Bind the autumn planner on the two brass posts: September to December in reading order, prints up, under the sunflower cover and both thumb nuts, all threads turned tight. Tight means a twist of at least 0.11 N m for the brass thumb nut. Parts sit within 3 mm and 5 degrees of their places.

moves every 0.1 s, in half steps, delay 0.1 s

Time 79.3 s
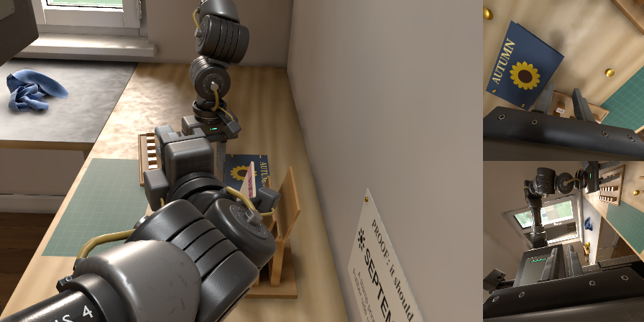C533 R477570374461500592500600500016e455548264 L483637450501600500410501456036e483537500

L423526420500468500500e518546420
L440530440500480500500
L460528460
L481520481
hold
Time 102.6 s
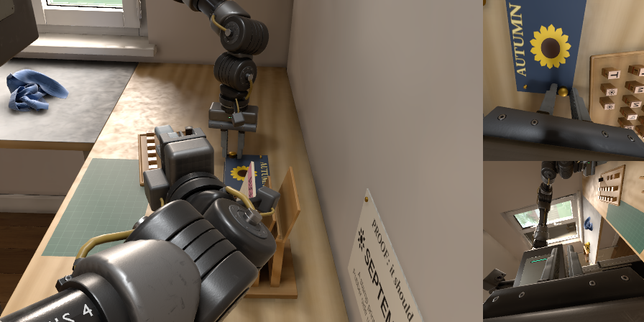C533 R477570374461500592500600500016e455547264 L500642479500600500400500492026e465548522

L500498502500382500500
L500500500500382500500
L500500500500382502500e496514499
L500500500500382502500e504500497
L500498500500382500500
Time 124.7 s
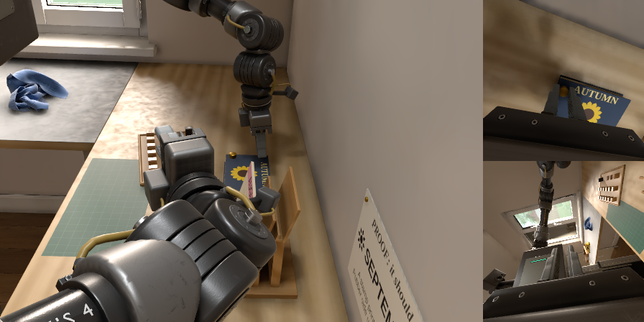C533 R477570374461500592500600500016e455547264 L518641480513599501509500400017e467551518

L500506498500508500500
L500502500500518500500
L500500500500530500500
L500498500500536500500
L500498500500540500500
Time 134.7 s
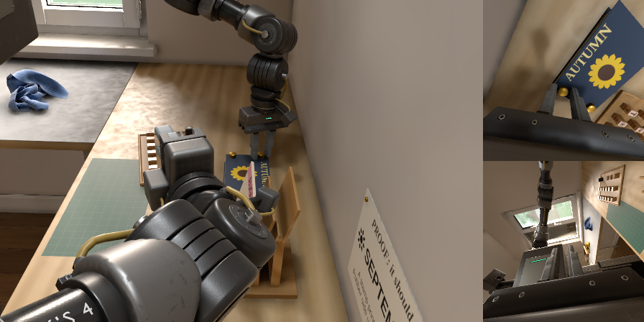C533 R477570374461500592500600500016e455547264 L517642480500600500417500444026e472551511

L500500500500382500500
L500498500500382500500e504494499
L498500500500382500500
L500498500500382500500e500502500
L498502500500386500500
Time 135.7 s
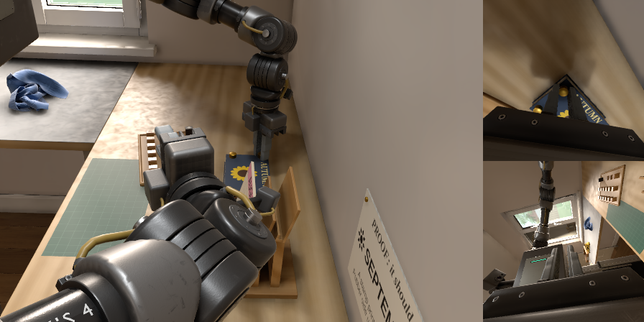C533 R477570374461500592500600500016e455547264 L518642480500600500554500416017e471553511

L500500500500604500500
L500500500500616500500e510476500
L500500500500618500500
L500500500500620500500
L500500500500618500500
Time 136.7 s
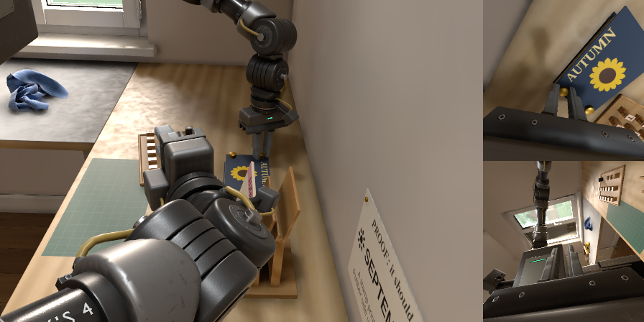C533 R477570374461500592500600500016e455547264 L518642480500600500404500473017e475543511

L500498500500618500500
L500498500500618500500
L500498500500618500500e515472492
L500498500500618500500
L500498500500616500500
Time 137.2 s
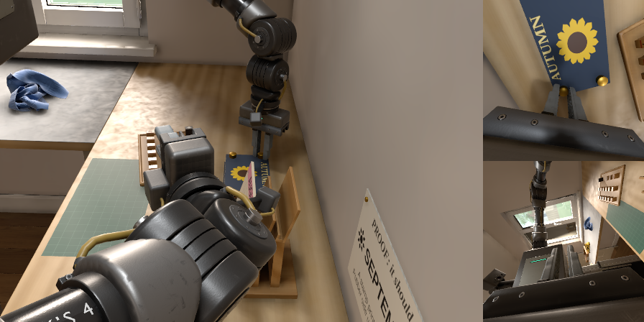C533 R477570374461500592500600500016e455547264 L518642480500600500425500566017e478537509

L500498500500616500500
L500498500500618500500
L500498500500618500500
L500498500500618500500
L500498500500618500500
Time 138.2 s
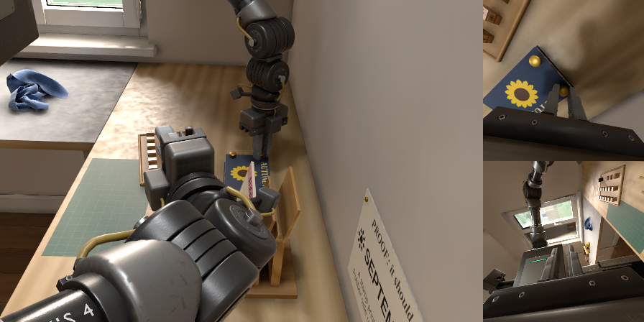C533 R477570374461500592500600500016e455547264 L517643480500600500590500544017e481531506

L500498500500600500500
L500498500500580500500
L500498500500546500500
L500498500500520500500
hold
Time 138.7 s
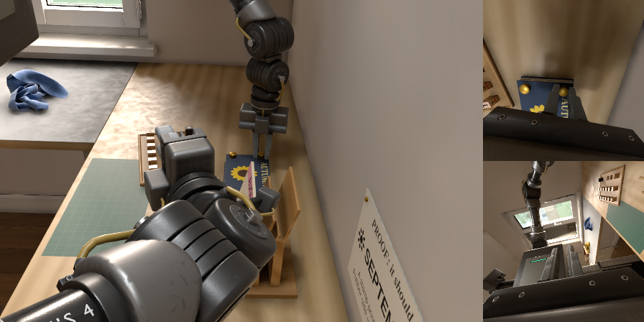C533 R477570374461500592500600500016e455547264 L518643480500600500598500480017e482529506

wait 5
L500496500
hold
hold
hold
L500498500500474500510
L500498500500444500509
L500498500498412500500
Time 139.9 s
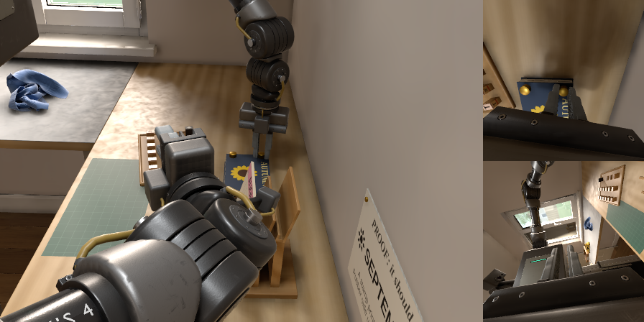C533 R477570374461500592500600500016e455547264 L518642479500600500599500489017e481530506

L498498500498396500500
L498500500500386500500
L498502500500382500500
L500500500500382500500
L500500500500384500500
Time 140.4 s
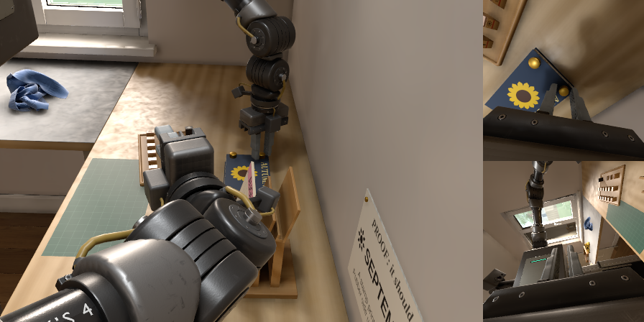C533 R477570374461500592500600500016e455547264 L518642480500600500570500571026e478536510

L500500500500384500500
L500500500500382500500
L500500500500382500500
L500500500500384500500e494518501
L500500498500382500500
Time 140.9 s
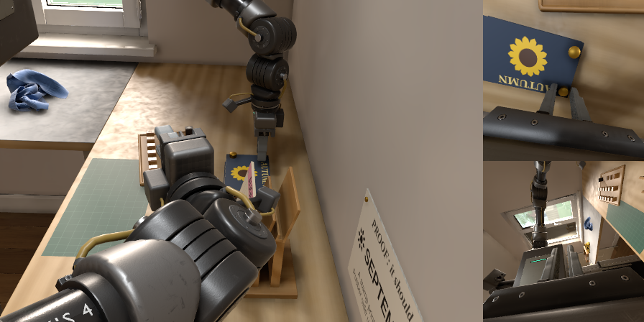C533 R477570374461500592500600500016e455547264 L518642480500600500480500598026e475542511

L500500500500382500500
L498500500500382502500
L500500500500382502500
L500500498500382500500
L500500500502382500500
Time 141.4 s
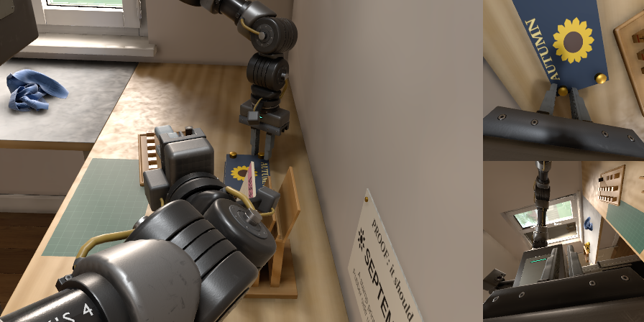C533 R477570374461500592500600500016e455547264 L518642480500600500407500538026e473547511

L498500500500382500500
L498500500500382500500e494514499
L498500500500382500500e500502500
L500500500500384500500
L500500500500382500500e502498500
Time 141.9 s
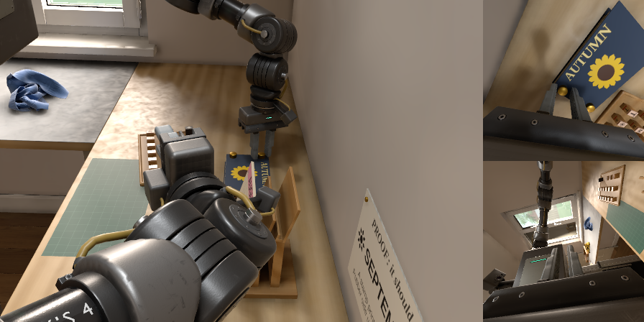C533 R477570374461500592500600500016e455547264 L517642480500600500418500443026e472550511

L500500500500382500500
L502498500500382500500e504494499
L498500498500384500500
L500498500500384500500
L498500500500384500500
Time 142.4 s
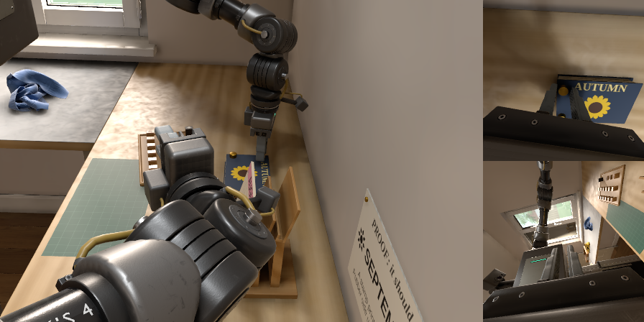C533 R477570374461500592500600500016e455547264 L518642479500600500501500400026e471552511

L500500500500398500500e495512497
L500500500500426500474
L500498500500480500500
L500500500500534500500
L500500500500580500500e510478502
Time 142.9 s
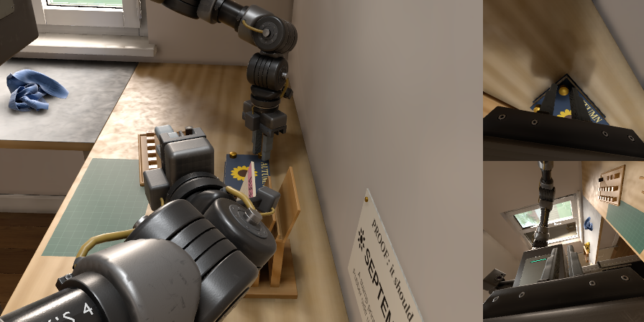C533 R477570374461500592500600500016e455547264 L518642480500600500554500416017e471553511

L500500500500604500500e516466502
L500500500500616500500
L500500500500620500500
L500500498500618500500
L500500498500616500500
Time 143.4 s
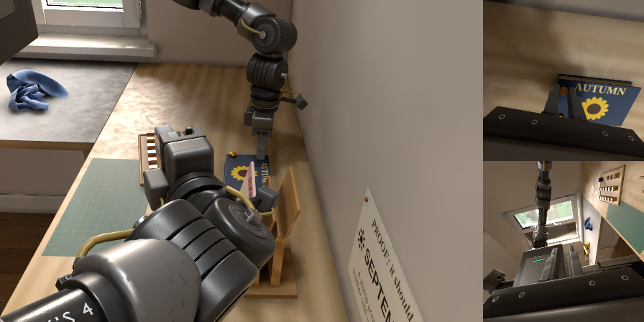C533 R477570374461500592500600500016e455547264 L517642480500600500469500405017e473547512

L500500498500618500500
L500500498500618500500
L500500498500618500500
L500500498500616500500
L500500498500618500500
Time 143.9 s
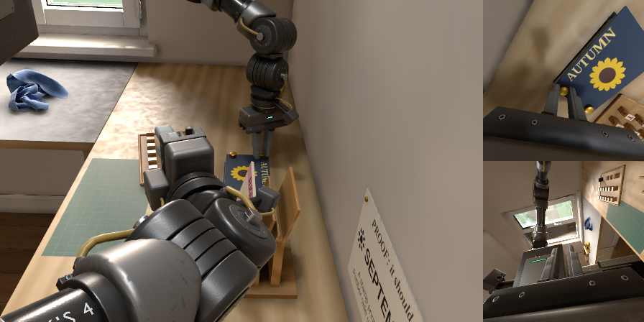C533 R477570374461500592500600500016e455547264 L518642480500600500404500473017e475542511

L500500498500618500500e515474492
L500500498500620500500
L500500498500618500500
L498500498500618500500
L498500498500618500500
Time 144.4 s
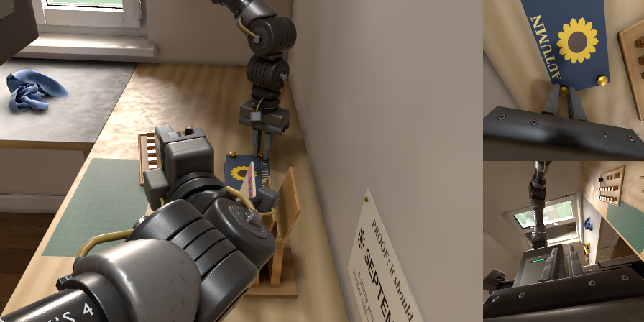C533 R477570374461500592500600500016e455547264 L518642480500600500424500565017e478537509

L498500498500618500500
L500500500500618500500e512472488
L498500500500618500500
L498500500500618500500
L500500500500616500500e507492493
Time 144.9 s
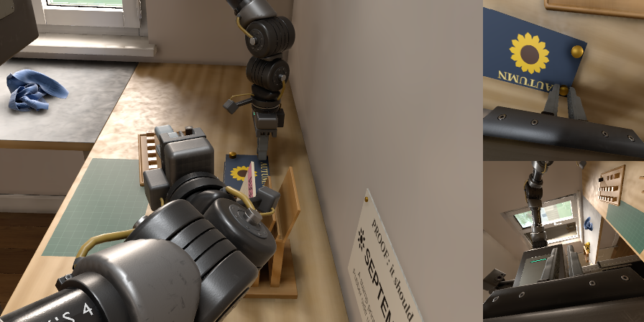C533 R477570374461500592500600500016e455547264 L518642479500600500513500599017e481531507

L500500500500618500500e502498498
L500500502500616500500e500502500
L500500502500618500500e500504500
L500500502500618500500e500502500
L500500502500614500500e498502502
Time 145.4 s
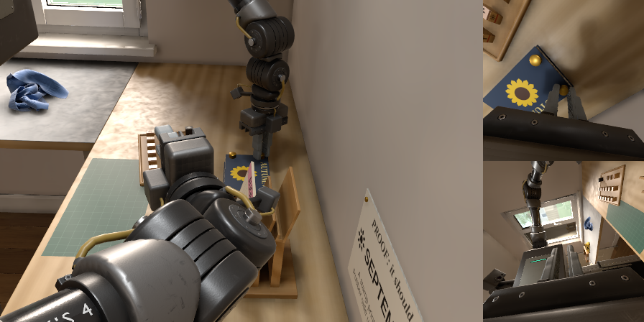C533 R477570374461500592500600500016e455547264 L517642479500600500590500544017e481531506

L500500502500602500500
L500500502500580500500
L500500502500548500500
hold
hold
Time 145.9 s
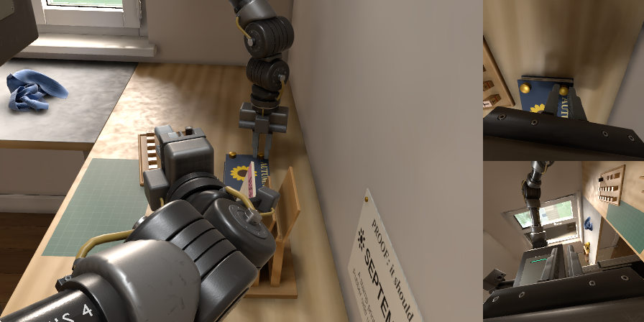C533 R477570374461500592500600500016e455547264 L517642479500600500598500479017e482529506

hold
L500500502500474500510
L500500502500444500509
L500500500500412500500
L500500500500394500500
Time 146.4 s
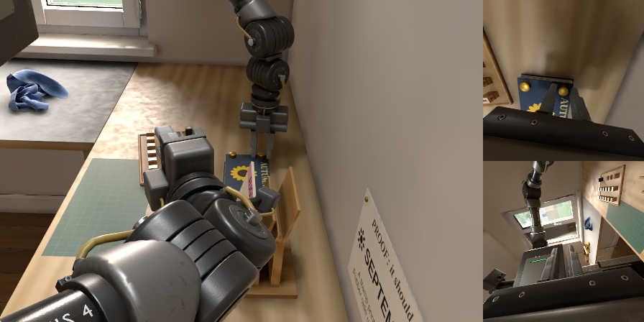C533 R477570374461500592500600500016e455547264 L517642480500600499600500502027e481531507

L500500498500386500500
L500500500502382500500
L500500500502382500500
L500500500500382500500
L500500500500382500500
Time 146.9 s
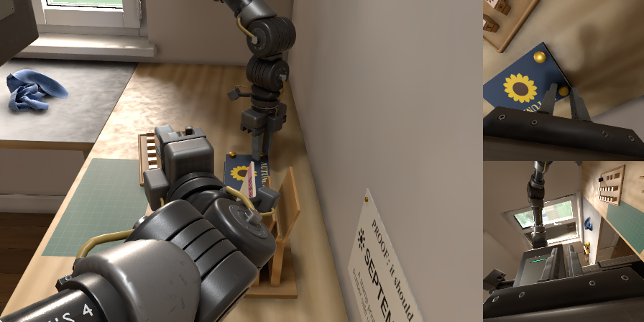C533 R477570374461500592500600500016e455547264 L518642480500600500556500583026e478538510

L500500500500382500500
L500500500500382500500
L498500500500382500500e492518503
L500498498500384500500
L500498500500384500500
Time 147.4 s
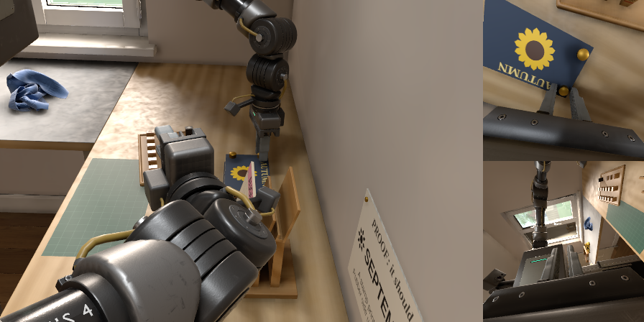C533 R477570374461500592500600500016e455547264 L517642480500600500461500592026e475543511

L500500500500382500500
L500502500500382500500
L500500500500382500500
L500500500500384500500
L500500500500382502500
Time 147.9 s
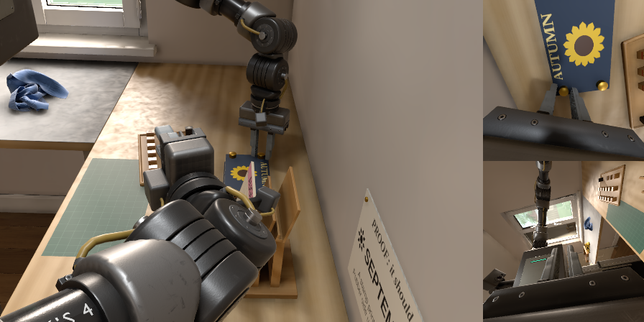C533 R477570374461500592500600500016e455547264 L518642480500600500402500519026e472549512

L498500500500382502500
L500500500502384500500e500502498
L500500498500382500500
L500498498500382500500e504492499
L498500498500382500500
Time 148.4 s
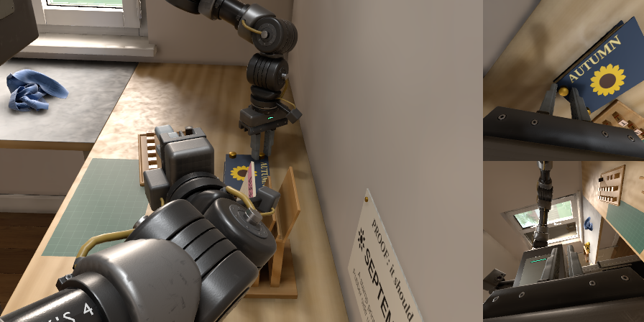C533 R477570374461500592500600500016e455547264 L518642480500600500430500429026e472551511

L500498500500382500500e502494502
L500500500500382500500
L500500502500384500500
L498502500500386500500
L500500500500400500500e496512499
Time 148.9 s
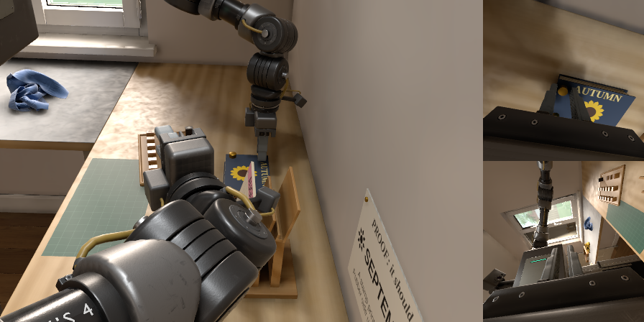C533 R477570374461500592500600500016e455547264 L518642480500600500521500402026e471553511

L500500500500426500474
L500498500500480500500
L500500500500534500500
L500498498500580500500e512476500
L500498500500604500500
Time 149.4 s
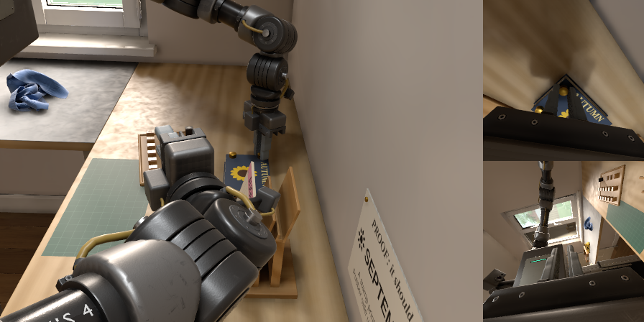C533 R477570374461500592500600500016e455547264 L518642480500600500544500410017e471552511

L500498500500616500500e514466502
L500500500500618500500
L500498500500618500500
L500498500500618500500
L500498500500616500500
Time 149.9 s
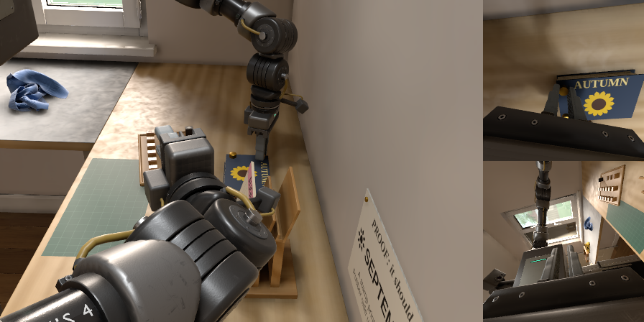C533 R477570374461500592500600500016e455547264 L518642480500600500451500413017e474546511

L500498500500618500500
L500498500500618500500
L500498500500618500500
L500498500500618500500
L500498500500616500500
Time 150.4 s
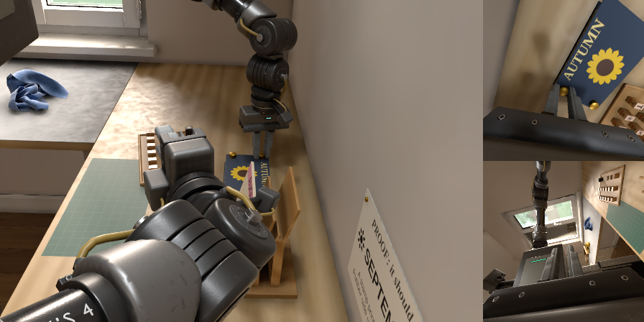C533 R477570374461500592500600500016e455547264 L518642480500600500400500493017e476541511

L500498500500618500500e515470492
L500498500500618500500
L500498500500618500500
L498498500500616500500
L498498500500618500500
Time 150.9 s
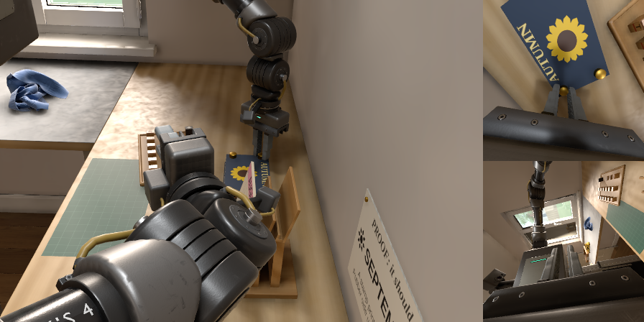C533 R477570374461500592500600500016e455547264 L518642480500600500439500579017e479535509

L498498500500618500500
L500498500500618500500
L500498500500618500500
L500498500500616500500e507488493
L500498500500618500500e502494498
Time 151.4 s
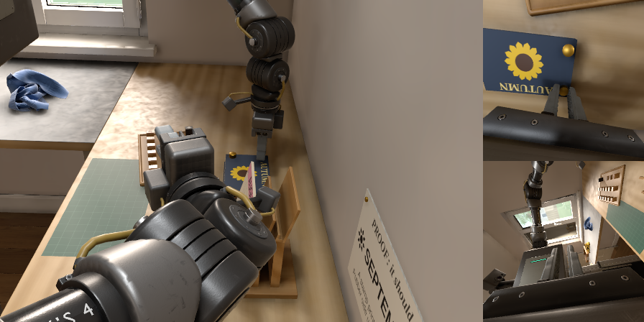C533 R477570374461500592500600500016e455547264 L517642480500600500532500595017e481531506

L500498500500618500500e500498500
L500498500500618500500e498502502
L500498500500618500500
L500498500500616500500e498500502
L500498500500600500500
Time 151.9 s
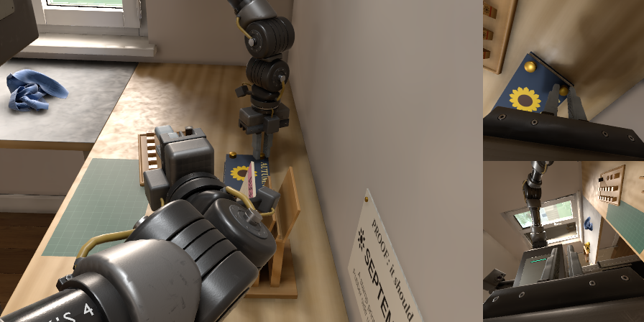C533 R477570374461500592500600500016e455547264 L518642479500600500597500526017e481530506

L498500500500580500500
L498498500500548500500
L500498500
hold
hold
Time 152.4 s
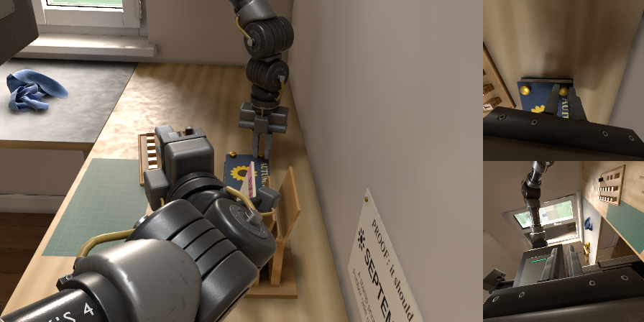C533 R477570374461500592500600500016e455547264 L518642479500600500598500479017e482529505

hold
L498498500500474500510
L498498500500446500509
L500498500500414500500
L500498500500396500500
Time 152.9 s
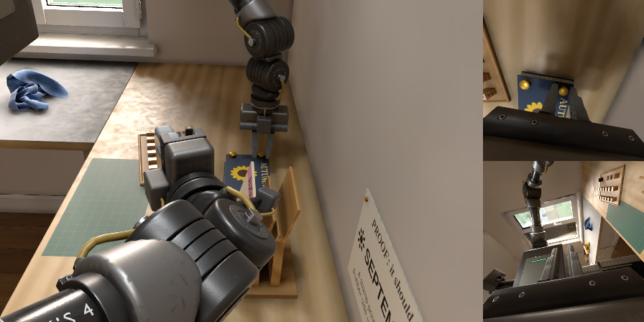C533 R477570374461500592500600500016e455547264 L517642480500600500600500510026e481531507

L500500500500386500500
L498502500500386500500
L500500500500386500500
L500500500500386500500
L500500500500384500500
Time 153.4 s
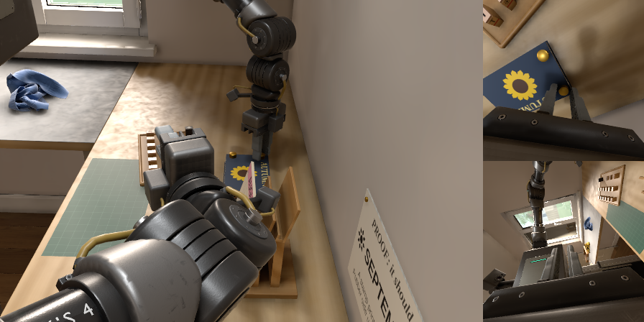C533 R477570374461500592500600500016e455547264 L518642480500600500549500587026e478537509

L500500500500384500500
L500500500500384500500
L498500500500386500500
L500500500500386500500e492516503
L500498500502384500500
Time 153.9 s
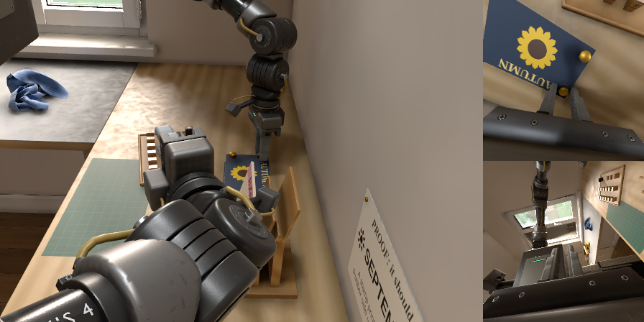C533 R477570374461500592500600500016e455547264 L518642480500600500457500590026e475543511

L500498500500384500500
L498500498500384500500
L500500500500384500500
L500500500500384500500
L500500500500384500500
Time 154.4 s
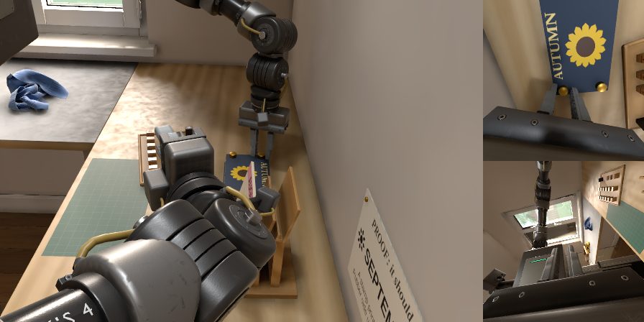C533 R477570374461500592500600500016e455547264 L518642480500600500401500515026e473548511

L500500500500384500500
L500500500500386502500e499508496
L500500500500388502500e502498498
L500498500500402500500
L500500498500424500474e502494502
